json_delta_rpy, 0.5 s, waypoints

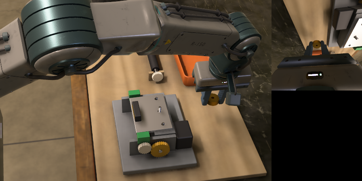R 655 32 93, 1 28 -96, -100 9 1, 27. Base. Camera 326 -643 784, 16 72 -67, 97 -22 0

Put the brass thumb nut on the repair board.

{"arm": {"position": {"x": 2.1, "y": -0.3, "z": -60.5}, "rotation": {"roll": 0.2, "pitch": -0.6, "yaw": 0.0}, "grip": 0.00}}
